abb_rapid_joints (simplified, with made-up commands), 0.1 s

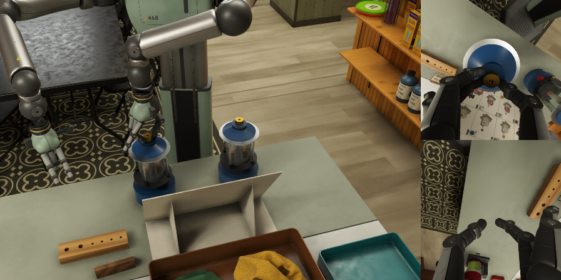R joints 96 51 -120 93 -65 2 90, 532 -352 203, 0 0 -100, 75 66 0, 15, tips 0 -17 145, 23 96 135, 0 16 147, -23 103 129. L joints 100 4 -108 99 -71 6 139, 453 -41 276, 1 -1 -100, -71 71 -1, 25, tips 0 22 145, 23 -19 147, 0 -20 146, -23 -102 129. Torso joints 903. Base. Camera 1528 268 1146, -77 -8 -63, -8 100 -2
T_ROB_R: MoveAbsJ [96.1,51.1,-119.5,92.9,-64.9,2.5,89.7], v10, fine, tool0;
T_ROB_R: g_MoveTo 14.9;
T_ROB_R: Set_thumb [0.0,-17.1,145.3];
T_ROB_R: Set_index [23.0,95.7,135.1];
T_ROB_R: Set_middle [0.0,15.6,146.9];
T_ROB_R: Set_ring [-23.0,102.5,129.1];
T_ROB_L: MoveAbsJ [99.9,4.1,-108.0,99.0,-71.1,6.5,139.4], v10, fine, tool0;
T_ROB_L: g_MoveTo 24.6;
T_ROB_L: Set_thumb [0.0,22.0,144.6];
T_ROB_L: Set_index [23.0,-19.3,146.5];
T_ROB_L: Set_middle [0.0,-20.3,146.2];
T_ROB_L: Set_ring [-23.0,-102.2,129.3];
Set_torso [903.2];
Set_base [0.0,0.0,0.0];

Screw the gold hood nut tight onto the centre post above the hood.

T_ROB_R: MoveAbsJ [96.0,51.1,-119.6,92.8,-64.8,2.5,89.6], v10, fine, tool0;
T_ROB_R: Set_thumb [0.0,-17.0,145.3];
T_ROB_R: Set_index [23.0,99.6,131.5];
T_ROB_R: Set_middle [0.0,16.3,146.7];
T_ROB_R: Set_ring [-23.0,102.1,129.3];
T_ROB_L: MoveAbsJ [100.7,3.6,-109.1,99.0,-70.1,7.1,140.2], v50, fine, tool0;
T_ROB_L: g_MoveTo 17.5;
T_ROB_L: Set_thumb [0.0,18.9,144.6];
T_ROB_L: Set_index [23.0,-15.5,146.5];
T_ROB_L: Set_middle [0.0,-16.3,146.2];
T_ROB_L: Set_ring [-23.0,-102.2,129.1];
Set_base [-0.1,-0.2,0.0];
